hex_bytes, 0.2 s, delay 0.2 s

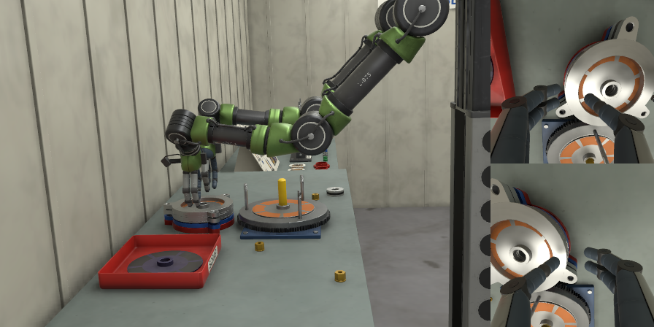R -140 427 1749, -1 100 -8, 13 8 99, 36, tips 0 -27 146, 12 26 147, -12 26 147. L -166 418 1565, 1 100 8, 13 -8 99, 35, tips 0 27 145, 12 -25 146, -12 -26 146. Base. Camera 519, -1 20 98, 100 6 0

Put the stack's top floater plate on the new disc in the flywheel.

7FC80180D800800800B578008008008008008008008008007FF804800800800800B6F800800800800800800800800800800800800
